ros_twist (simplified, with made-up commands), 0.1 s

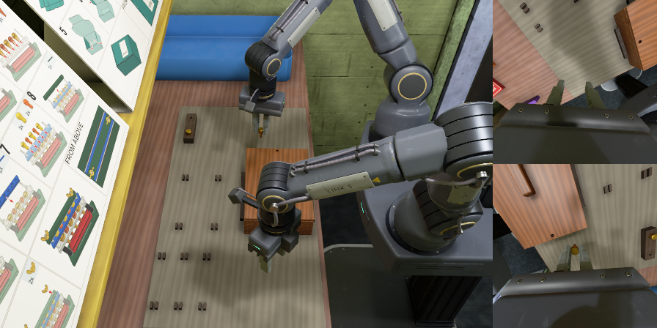R 437 -140 136, 0 0 -100, 97 -25 0, 14. L 412 292 179, 0 0 -100, -60 -80 0, 41. Base. Camera 453 840 1050, 2 -68 -73, -100 -2 0

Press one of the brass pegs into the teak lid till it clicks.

right_twist: {linear: {x: -0.129, y: 0.082, z: 0.002}, angular: {x: 0.00, y: 0.00, z: 0.00}}
right_gripper: {position: 0.000}
left_twist: {linear: {x: 0.000, y: 0.000, z: 0.000}, angular: {x: 0.00, y: 0.00, z: 0.00}}
left_gripper: {position: 0.041}
cmd_vel: {linear: {x: 0.000, y: 0.000}, angular: {z: 0.00}}
